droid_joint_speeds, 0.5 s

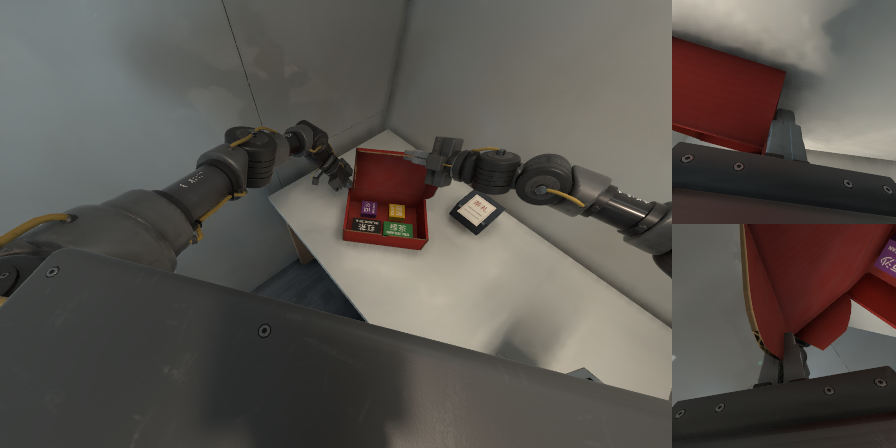R joints 71 42 -87 106 -16 -12 13, 618 -67 280, 51 76 -39, -55 -5 -83, 2. L joints 70 7 -104 30 -43 41 41, 651 68 47, -2 -67 -74, 99 7 -9, 0. Torso joints 805. Base. Camera 115 15 705, 50 12 -86, 23 -97 0

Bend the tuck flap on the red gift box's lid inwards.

[-0.59, -0.09, -0.08, -0.22, 1.19, 0.38, -1.47, 1.00, 0.00, 0.00, 0.00, 0.00, 0.00, 0.00, 0.00, 1.00, -0.001, 0.000, 0.000, 0.000]
